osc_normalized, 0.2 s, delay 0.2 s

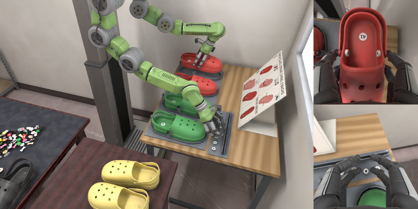R 618 -239 60, 66 -11 -75, -16 -99 0, 22, tips 18 -19 147, 18 19 147, -18 19 146, -18 -19 146. L 389 323 104, -39 13 -91, 0 99 14, 110, tips 18 56 150, 18 -70 147, -18 -61 149, -18 45 152. Base. Camera 615 -1040 898, -28 70 -66, 94 35 -3

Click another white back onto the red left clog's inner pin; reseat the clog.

[0.000, 0.000, 0.000, 0.000, 0.000, 0.000, 0.66, 0.000, 0.000, 0.000, 0.000, 0.000, 0.000, 0.000, 0.000, 0.000, 0.000, 0.000, 0.000, -0.005, -0.007, -0.010, 0.000, 0.000, 0.000, -0.50, 0.000, 0.000, 0.000, 0.000, 0.000, 0.000, 0.000, 0.000, 0.000, 0.000, 0.000, 0.000, 0.000, 0.000, 0.000]
